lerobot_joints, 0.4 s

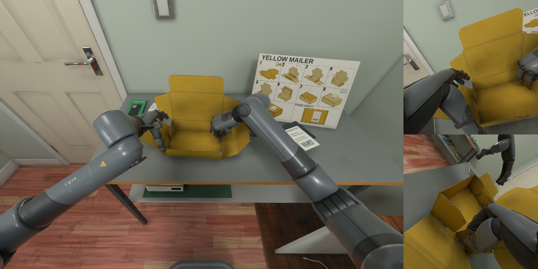R joints 33 29 -26 99 62 -76 -52, 603 -76 46, 27 1 -96, 3 100 2, 0, tips 17 36 123, 24 51 124, 6 50 123, -14 43 56. L joints 16 52 -30 135 22 -73 73, 533 138 132, 18 -33 -93, -98 -14 -14, 96, tips 17 21 117, 30 -115 118, 6 -116 119, -19 -116 116. Torso joints 620. Base. Head 0 47. Camera 128 0 555, 68 0 -73, 0 -100 0
{"right_j1.pos": 33.0, "right_j2.pos": 29.2, "right_j3.pos": -26.0, "right_j4.pos": 98.8, "right_j5.pos": 62.4, "right_j6.pos": -75.8, "right_j7.pos": -52.2, "right_grip.pos": 0, "right_thumb_x.pos": 17.5, "right_thumb_y.pos": 35.7, "right_thumb_z.pos": 122.9, "right_index_x.pos": 23.8, "right_index_y.pos": 51.1, "right_index_z.pos": 124.1, "right_middle_x.pos": 5.6, "right_middle_y.pos": 49.7, "right_middle_z.pos": 122.8, "right_ring_x.pos": -13.6, "right_ring_y.pos": 43.2, "right_ring_z.pos": 56.3, "left_j1.pos": 15.7, "left_j2.pos": 51.8, "left_j3.pos": -29.7, "left_j4.pos": 134.9, "left_j5.pos": 21.9, "left_j6.pos": -72.5, "left_j7.pos": 72.8, "left_grip.pos": 100, "left_thumb_x.pos": 16.7, "left_thumb_y.pos": 21.4, "left_thumb_z.pos": 116.8, "left_index_x.pos": 30.1, "left_index_y.pos": -115.4, "left_index_z.pos": 118.0, "left_middle_x.pos": 5.6, "left_middle_y.pos": -116.2, "left_middle_z.pos": 119.2, "left_ring_x.pos": -18.9, "left_ring_y.pos": -116.3, "left_ring_z.pos": 115.9, "t1.pos": 620.0, "forward.pos": 0.0, "left.pos": 0.0, "turn_left.pos": 0.0, "pan.pos": 0.0, "tilt.pos": 47.0}

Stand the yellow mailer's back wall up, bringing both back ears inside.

{"right_j1.pos": 33.1, "right_j2.pos": 29.0, "right_j3.pos": -26.4, "right_j4.pos": 97.6, "right_j5.pos": 62.5, "right_j6.pos": -75.4, "right_j7.pos": -53.0, "right_grip.pos": 0, "right_thumb_x.pos": 17.9, "right_thumb_y.pos": 48.8, "right_thumb_z.pos": 118.3, "right_index_x.pos": 22.9, "right_index_y.pos": 41.3, "right_index_z.pos": 120.4, "right_middle_x.pos": 5.6, "right_middle_y.pos": 49.3, "right_middle_z.pos": 123.2, "right_ring_x.pos": -13.5, "right_ring_y.pos": 43.3, "right_ring_z.pos": 56.3, "left_j1.pos": 13.3, "left_j2.pos": 49.3, "left_j3.pos": -30.8, "left_j4.pos": 132.8, "left_j5.pos": 17.8, "left_j6.pos": -66.2, "left_j7.pos": 73.7, "left_grip.pos": 100, "left_thumb_x.pos": 16.7, "left_thumb_y.pos": 22.1, "left_thumb_z.pos": 116.4, "left_index_x.pos": 29.7, "left_index_y.pos": -114.6, "left_index_z.pos": 117.9, "left_middle_x.pos": 5.6, "left_middle_y.pos": -116.0, "left_middle_z.pos": 119.4, "left_ring_x.pos": -18.9, "left_ring_y.pos": -115.8, "left_ring_z.pos": 116.0, "t1.pos": 619.6, "forward.pos": 0.0, "left.pos": 0.0, "turn_left.pos": 0.0, "pan.pos": 0.0, "tilt.pos": 47.0}
